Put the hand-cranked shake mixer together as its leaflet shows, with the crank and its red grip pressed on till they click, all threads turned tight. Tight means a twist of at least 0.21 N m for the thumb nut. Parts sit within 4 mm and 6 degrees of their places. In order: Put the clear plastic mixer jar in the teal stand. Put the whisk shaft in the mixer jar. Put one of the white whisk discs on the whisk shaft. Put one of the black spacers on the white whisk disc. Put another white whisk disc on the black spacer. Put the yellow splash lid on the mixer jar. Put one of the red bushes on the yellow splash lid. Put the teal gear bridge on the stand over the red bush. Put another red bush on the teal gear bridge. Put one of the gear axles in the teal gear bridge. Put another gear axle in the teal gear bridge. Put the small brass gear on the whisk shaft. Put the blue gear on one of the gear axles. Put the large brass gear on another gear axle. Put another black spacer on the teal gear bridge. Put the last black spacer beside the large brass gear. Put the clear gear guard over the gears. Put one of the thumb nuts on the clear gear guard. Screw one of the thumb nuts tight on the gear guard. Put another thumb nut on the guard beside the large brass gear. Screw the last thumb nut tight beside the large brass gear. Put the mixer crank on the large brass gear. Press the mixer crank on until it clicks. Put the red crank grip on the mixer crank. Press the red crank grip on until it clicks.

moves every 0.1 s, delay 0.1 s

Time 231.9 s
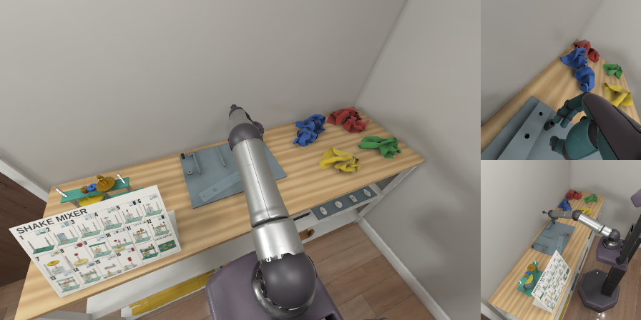C549 R518689457496600509591500541020t515529624i524565625m506565625r490540566l479539559e502604356

R512508506
hold
hold
hold
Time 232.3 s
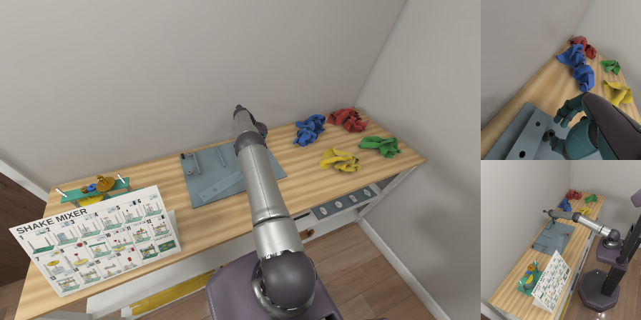C549 R521691459497599510593499537020t515529624i524565625m506565625r490540566l479539559e504609358

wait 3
R500499498
hold
hold
R500499498
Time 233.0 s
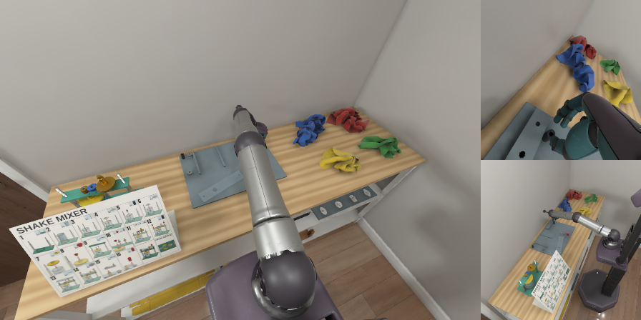C549 R520691459497599510593499537020t515529624i524565625m506565625r490540566l479539559e504609357

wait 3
R500505499
R500511499500500501500
R500517498
R500517499
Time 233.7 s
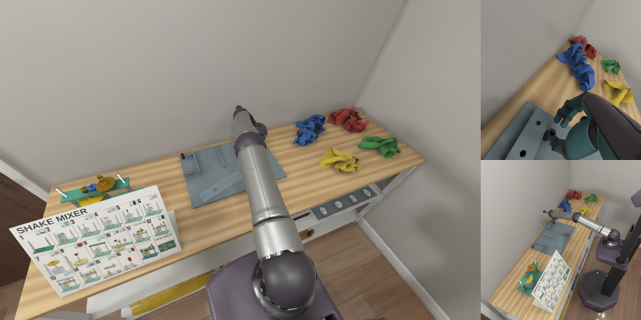C549 R520693459497599510593500537020t515529624i524565625m506565625r490540566l479539559e505611358

R500514499
R500509499t500505500i500496500m500496500
R500505499
Ri500495500m500496500
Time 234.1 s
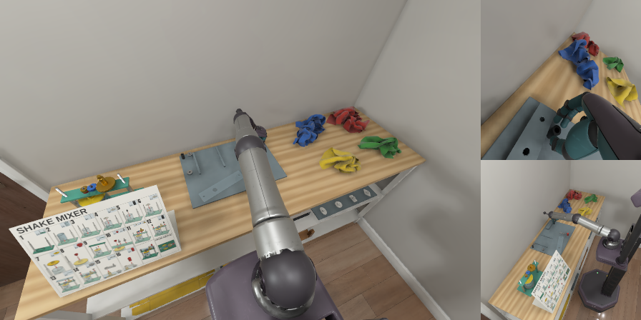C549 R520697459496599510593500537016t515532624i524563625m506563625r490540566l479539559e505614358

Rt500504500i500495500m500496500
R501500498t500499500i499500500m500496500
Rt500501500i499499500m500501500
Rt500506498i499497499m500500499
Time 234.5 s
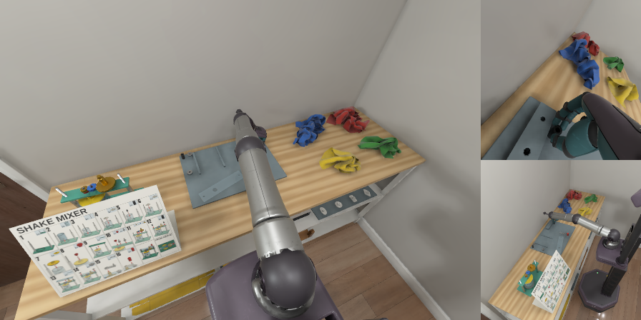C549 R520698459496599510593500537012t515532625i524560625m506559625r490540566l479539559e505615358

Rt501511497i500495499m500498499r500500497l500500497
Rm500496499l501500497
Rt501507498m500497499r500500497
R500498499r500500497l501501498
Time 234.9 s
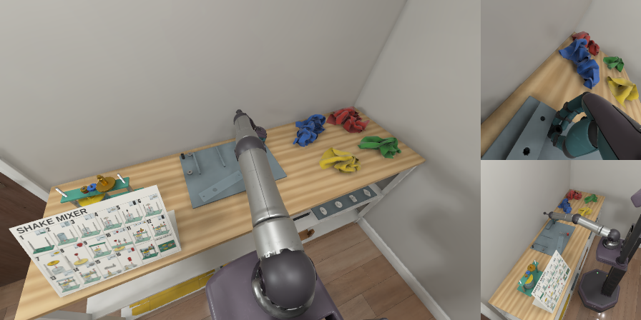C549 R520698459496599510593500537009t515535624i524560626m506560625r490540563l479539557e505615358

R500493499l500500498
R500486499r500500497l500500498
R500477499r500501497l500500498
R500471498
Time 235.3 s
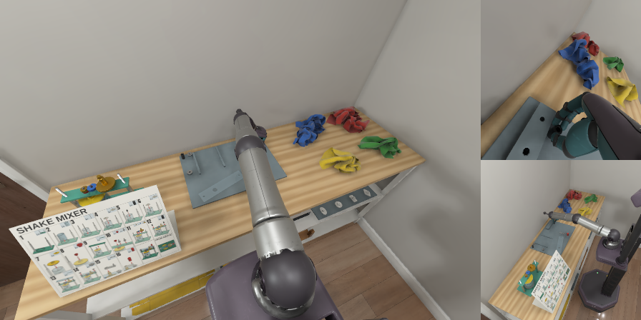C549 R520696459496599510593500537010t515535624i524559626m506560625r490540560l479540554e504612358

R500467498r500501498l500501498
R500468498
R501477499m500497499r500501498l500501498
Rt501508498
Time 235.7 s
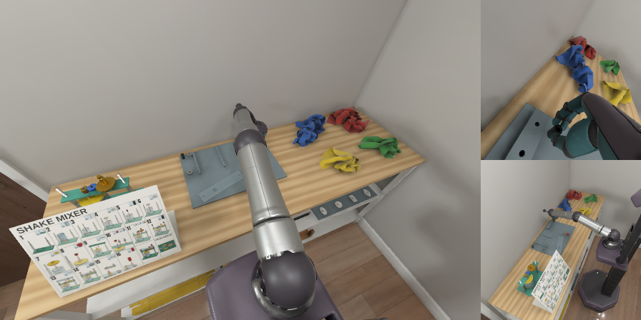C549 R520686459496599510593500537010t515535624i524559626m506560625r490541557l478541552e504605357

Ri498495498r500501499l500501499
Rt501509497i498494498m500495498r500502499
hold
hold
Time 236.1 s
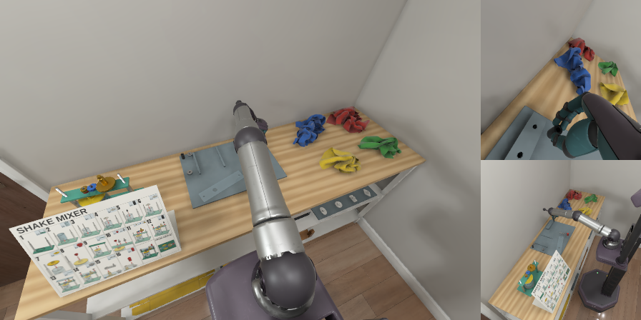C549 R520684459496599510593500537009t515535624i524559625m507559625r490543556l478542551e504604357

Rt501510497 B500503500
R500499498 B500512500
Ri499494498 B500525500
Rm499495498 B500538500
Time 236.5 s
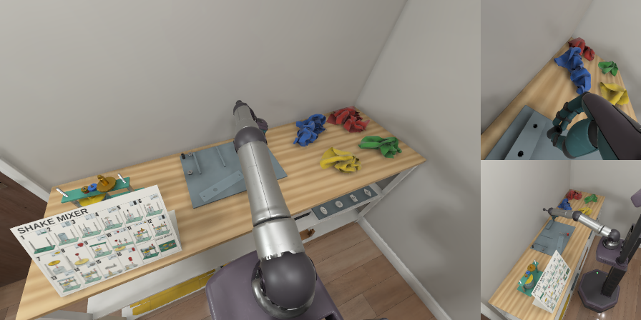C549 R520685459496599510593500537009t515535624i524559625m507559625r490543556l478542551e501604356

Rt501511497 B499548500
B499556500
B500561500
B500563500
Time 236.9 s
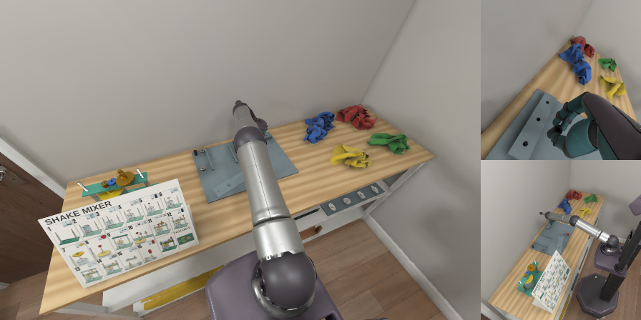C549 R520684459496599510593500537009t515535624i524559625m506559625r490543556l478542551e500604355

B499562501
B499559501
B500553500
B500545500
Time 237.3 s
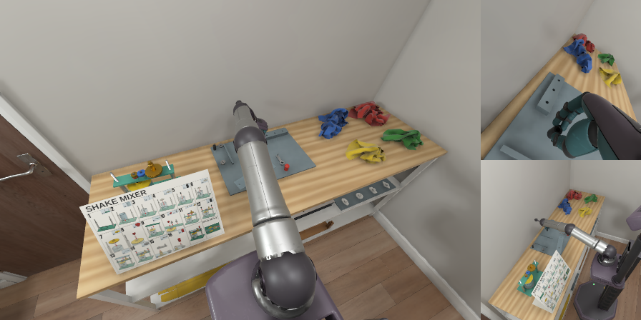C549 R520684459496599510593500537009t515535624i524559625m506559625r490543556l478542551e502604356

B500534500
B500521500
B500508500
hold
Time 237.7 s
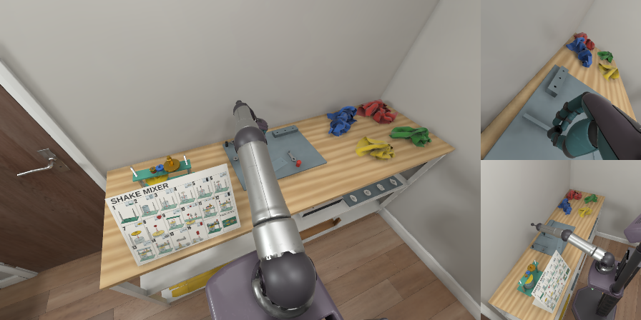C549 R521684459496599510593500537009t515535624i524559625m506559625r490543556l478542551e506604357

hold
hold
hold
hold
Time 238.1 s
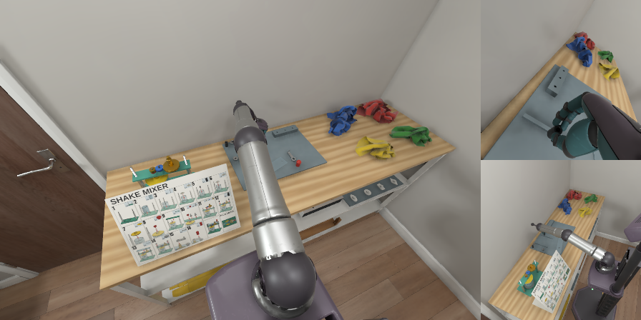C549 R520684459496599510593500537009t515535624i524559625m506559625r490543556l478542551e504604357

hold
R501499499
hold
Rt500510497
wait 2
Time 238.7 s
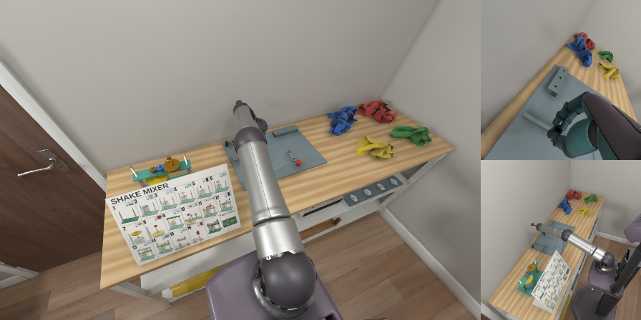C549 R520684459496599510593500537009t515535624i524559625m506559625r490543556l478542551e504604357

R491491493500496500500
R480484486500491500500
R465476477500486500500
R455473469500483500500
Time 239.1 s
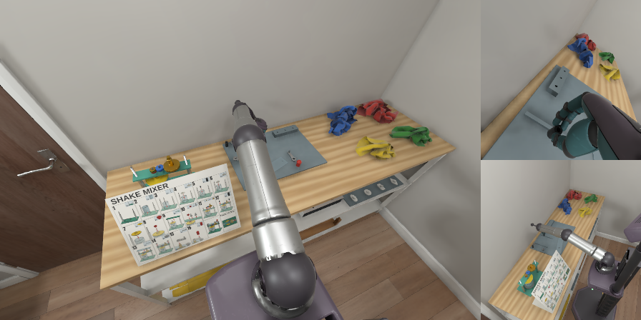C549 R517682457496599510591500542009t515535624i524559625m506559625r490543556l478542551e501595354

R447473464500480500500
R444474462500479500500
R442475461500479500500
R442476461500479500500
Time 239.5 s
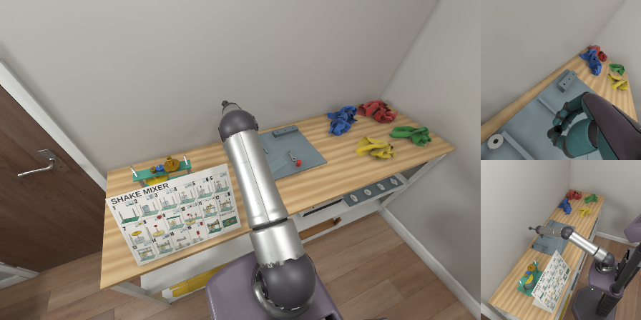C549 R500674446494599509580500560009t515535624i524559625m506559625r490543556l478542551e492578344

R442476461499479500500
R442477461499478500500e489465469
R442477461499478500500e492468470
R441478462500478500500e493471471
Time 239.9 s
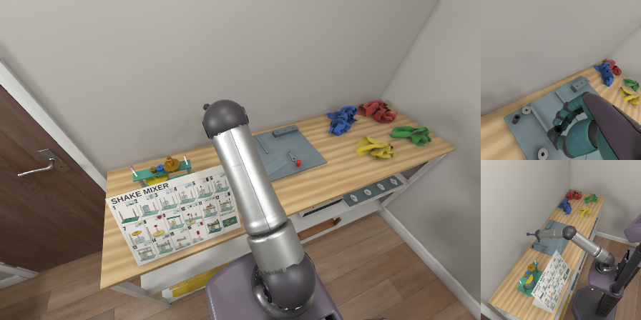C549 R482666434492599507564500577009t515535624i524559625m506559625r490543556l478542551e488566334

R441478462500478500500
R441479462500478500500
R441479461500479500500
R441479461500479500500
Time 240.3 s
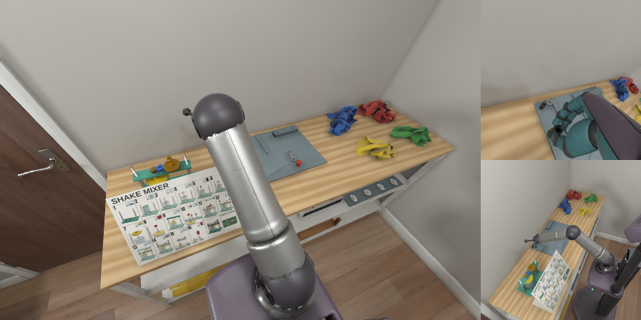C549 R463660423491599505544499590009t515535624i524559625m506559625r490543556l478542551e486558325

R441479461500479500500
R442480462500478500500
R442480461500478500500
R442480461500478500500
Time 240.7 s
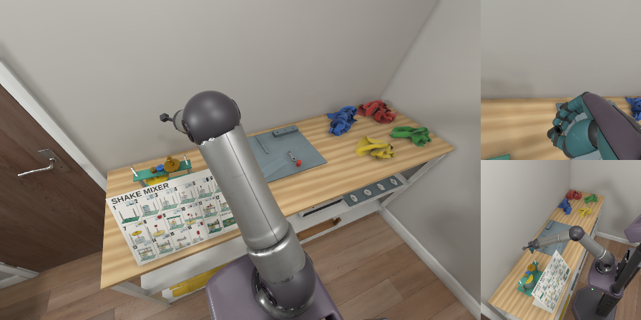C549 R444654411491600503522499598009t515535624i524559625m506559625r490543556l478542551e484553317

R441481461500478500500e501492489
R441481462500479500500
R441482462500479500500
R441481461500479500500
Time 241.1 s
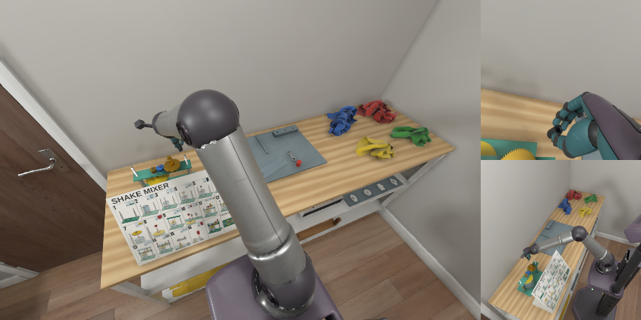C549 R425648399491600501498499600009t515535624i524559625m506559625r490543556l478542551e484551314

R441482461500478500500
R441483461500478500500
R441485461500479501500
R443487463500480501500
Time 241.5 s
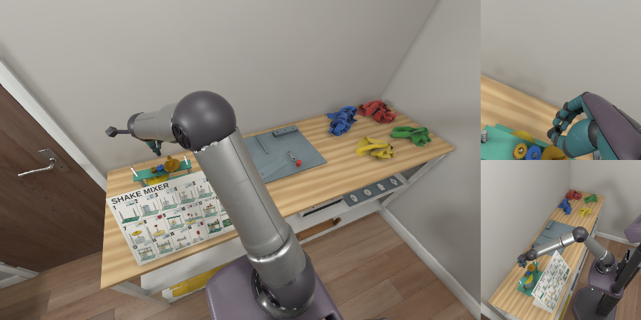C549 R406643386491600499475499597009t515535624i524559625m506559625r490543556l478542551e482551312

R451492467500482501500
R462497474500486500500
R477500483499491500500
hold
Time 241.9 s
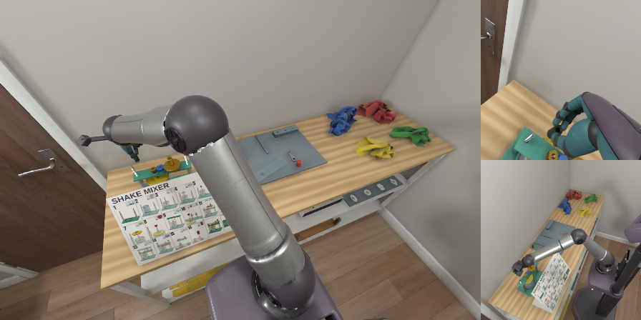C549 R391641377492600497458499591009t515535624i524559625m506559625r490543556l478542551e479553313

hold
R500499499500499501500
hold
hold
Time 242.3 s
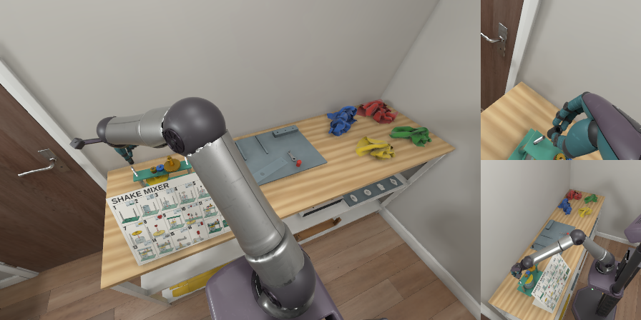C549 R389641375491600496455499589009t515535624i524559625m506559625r490543556l478542551e479553313

R500503495
R499507490
R499509490
R500509493
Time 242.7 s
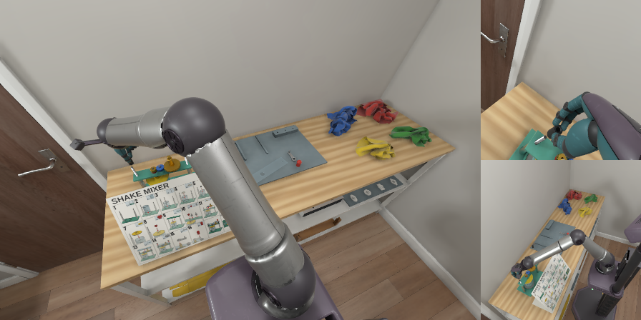C549 R388642374491600496455499589009t515535624i524559625m506559625r490543556l478542551e478553312

R501509497501500500500
R502511499
R502516499
R501521499e493509505
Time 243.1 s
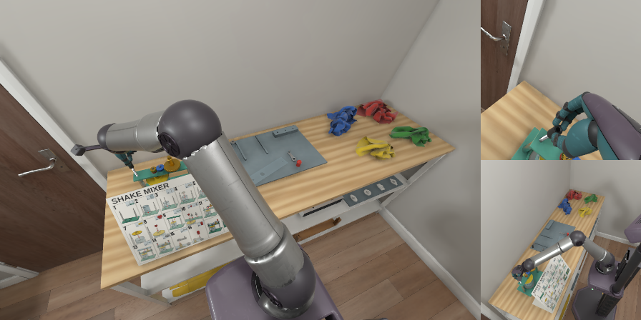C549 R388646373491600497455499589009t515535624i524559625m506559625r490543556l478542551e477554312

R501526499e491511506
R502528500e490512505
R502526500
R502521499
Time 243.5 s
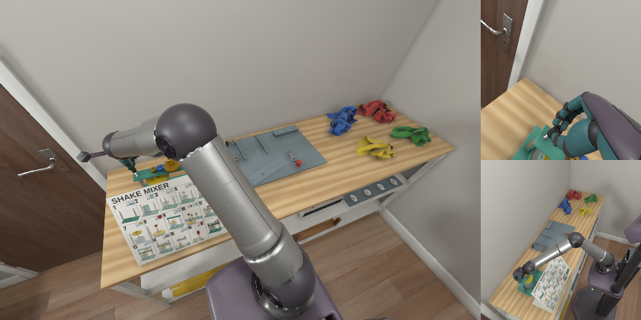C549 R388654373491600497455499589009t515535624i524559625m506559625r490543556l478542551e474557313

R502513499
R502507499
hold
hold
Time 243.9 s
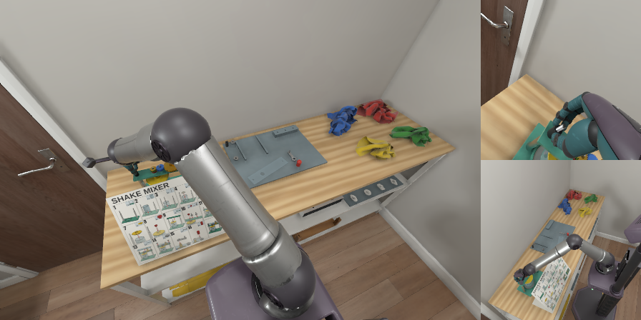C549 R388658373491600497455499589009t515535624i524559625m506559625r490543556l478542551e472558313

hold
R501499500t500505499i499497499m500498499
Rt500501500i500500501m500500501
R501498500t500498500i500502500m500502500
R501495500t500496500i500504500m500504500
R501483500t500496499i500505499m500505499
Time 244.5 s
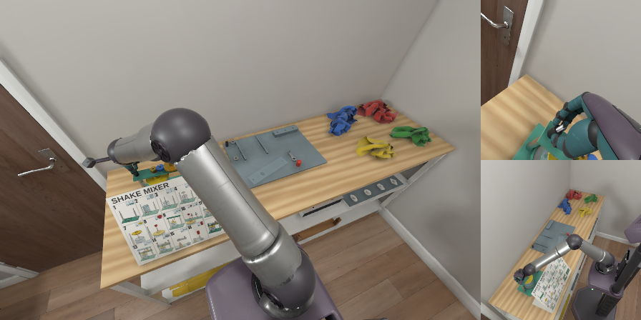C549 R388658373491600497455499589014t515532624i524561626m506561625r490543556l478542551e472558313

R503470501t500501500i500500499m500499500
R513462509500502500500t500496500i500504500m500504500r500499502l500499501
R525465520500504500500r500498506l501498505
R538478534500506499500r500498504l501499504
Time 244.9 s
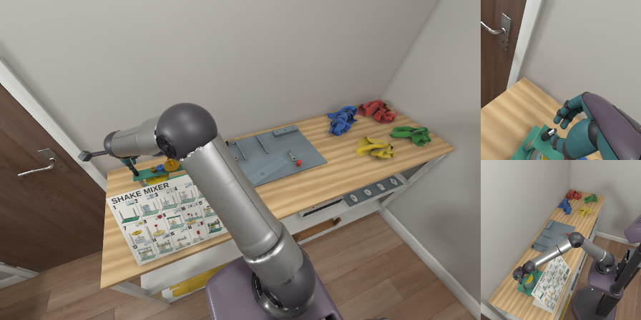C549 R391648376491600498456498590022t514528624i524566625m506565625r490542558l478540553e477555313

R546494542500507499500m500502501r500498506l500500504
R551507547500508499500r500499505l500499504
R553515548500508499500
R554519548501508498500l501499503
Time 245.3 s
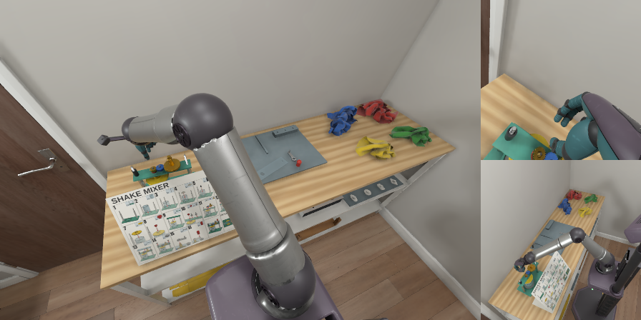C549 R405648389492600498464499593025t514527624i524567625m506567626r490540565l478539558e483554317

R554521548501508498500r500500501
R554522548501508498500
R553524548500508499500e514515528
R553525548500508499500e515517529
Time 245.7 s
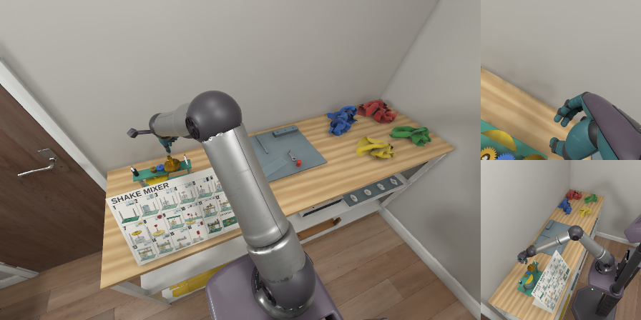C549 R422655405494600499472499596025t514527624i524567625m506567626r490540566l479539560e487557324

R553525548500508499500e515519529
R553526547501508499500e513521529
R552527546501508498500e513524529
R552527547501508498500
